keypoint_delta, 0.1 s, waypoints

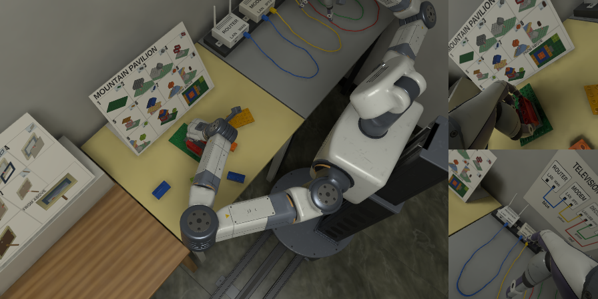R 337 997 960, 0 100 0, -83 0 56, 96, tips 15 -12 123, 21 106 124, 4 106 125, -13 107 122, -28 104 102. L -77 1185 546, 0 100 1, 80 1 -60, 38, tips 15 -12 124, 15 -84 125, 6 -45 63, -10 -42 56, -22 -42 51. Base. Camera 1252, 0 92 39, 100 0 0

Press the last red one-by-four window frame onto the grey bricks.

R500500500 L499503501490500508514501489t502477496i502524497m500500500r500501501l501501501 B500499500
